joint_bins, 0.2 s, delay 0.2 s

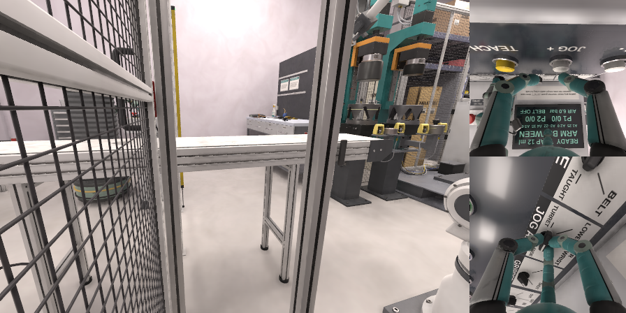R joints 72 -3 -74 43 99 -106 80, 611 5 942, 0 0 -100, 100 -5 0, 9, tips 0 -16 146, 7 6 143, -10 8 144. L joints 4 8 -21 134 23 -108 -3, 474 161 968, 76 3 -65, -35 86 -38, 93, tips 0 29 148, 21 -12 147, -96 -55 128. Torso joints 485. Base. Camera 903 -2443 1014, 25 94 -24, 97 -26 1

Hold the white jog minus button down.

128 127 129 126 127 127 106 0 128 127 129 127 127 127 128 128 128 128 136 133 132 140 132 124 168 128 128 128 128 128 128 128 128 128 128 128 128 128
